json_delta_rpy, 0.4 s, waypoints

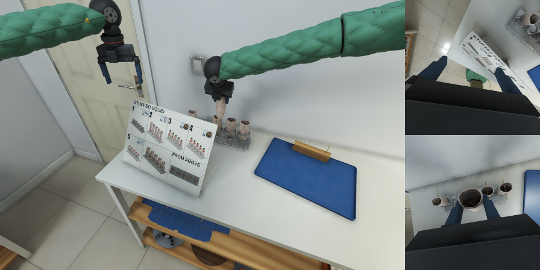R 873 -83 256, 53 -18 -83, -33 -94 0, 44. L 805 298 375, 0 0 -100, 0 -100 0, 110. Base. Camera 151 2 642, 77 0 -63, 0 -100 0

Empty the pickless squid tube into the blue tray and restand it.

{"right": {"position": {"x": -69.7, "y": -79.3, "z": -20.0}, "rotation": {"roll": 5.3, "pitch": 15.0, "yaw": 0.3}, "grip": 0.31}, "left": {"position": {"x": 0.6, "y": 1.4, "z": -0.9}}}
